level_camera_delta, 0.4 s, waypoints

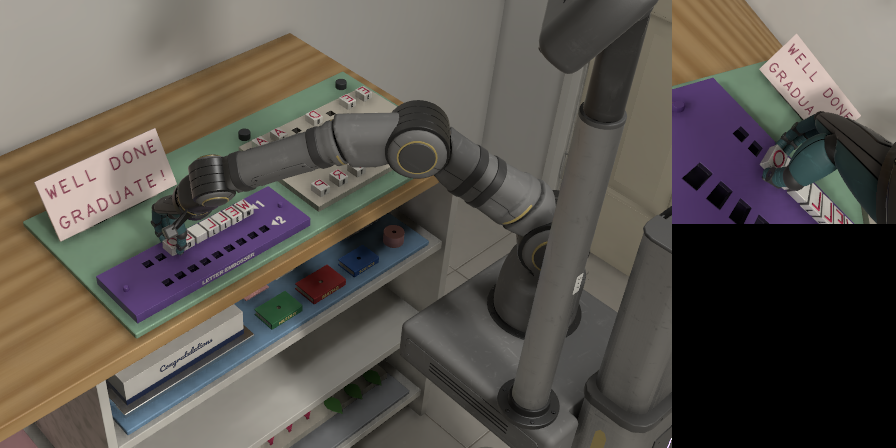R -235 1098 1198, 0 100 0, -68 0 73, 28, tips 13 19 105, 18 59 105, 4 59 105. Base. Camera 1146, 2 66 75, 100 -3 0

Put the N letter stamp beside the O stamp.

R511470522499499500516t500492500i500508500m500509500 B500500500
